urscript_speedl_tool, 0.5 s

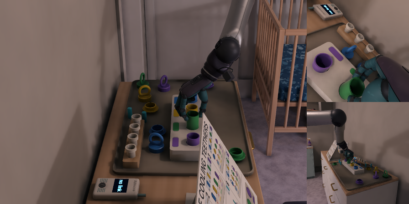R 100 749 1257, 0 100 0, -98 0 -17, 32, tips 15 22 124, 24 69 125, 6 69 125, -11 43 56, -22 42 51. Base. Camera 839, -2 48 87, 100 4 0

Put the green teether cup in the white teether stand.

speedl(in_tool([0.001, -0.001, 0.042, 0.00, 0.00, 0.00]), a=5)
rq_move(208)
set_thumb([0.000, 0.000, 0.000])
set_index([0.000, 0.000, 0.000])
set_middle([0.000, 0.000, 0.000])
set_ring([0.000, 0.000, 0.000])
set_little([0.000, 0.000, 0.000])
set_base([0.000, 0.000, 0.000])
